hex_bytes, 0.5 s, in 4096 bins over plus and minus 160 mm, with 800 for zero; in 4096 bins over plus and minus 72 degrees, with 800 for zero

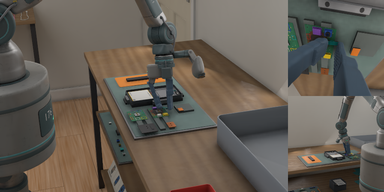R 56 673 1503, 5 96 -26, 99 -2 10, 18. Base. Camera 706, -1 39 92, 100 4 0

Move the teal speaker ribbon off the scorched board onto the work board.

6AF7F57F67997F27CDD2E800800800
